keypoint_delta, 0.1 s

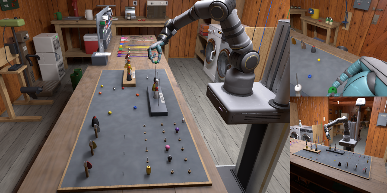R 53 337 1031, 9 83 -55, -99 1 -15, 5, tips 13 25 104, 13 49 105, 5 37 60. Base. Camera 535, 0 46 89, 100 0 0

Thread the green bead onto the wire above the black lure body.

R500502499494501500505501501t500503499i501497499m500500500 B500500500
